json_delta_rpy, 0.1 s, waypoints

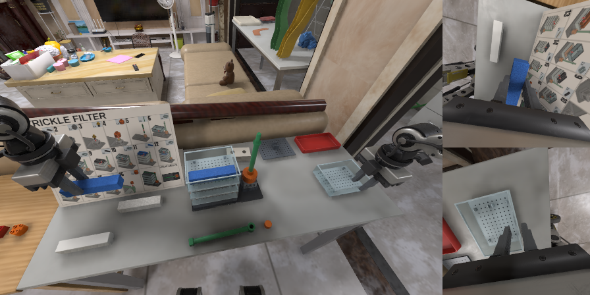R 385 -467 838, 0 0 -100, -99 -16 0, 22. L 340 352 945, 0 0 -100, 99 16 0, 28. Base. Camera 119 -2 1315, 68 -2 -74, -3 -100 0

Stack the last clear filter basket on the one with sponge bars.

{"right": {"position": {"x": -0.1, "y": 0.1, "z": -0.3}, "rotation": {"roll": 0.0, "pitch": 0.2, "yaw": 0.4}}, "left": {"position": {"x": 14.2, "y": -49.3, "z": 22.2}, "rotation": {"roll": 0.0, "pitch": -0.4, "yaw": -0.4}, "grip": 0.00}, "base": {"forward": -0.7, "left": 0.0, "turn_left": 0.0}}
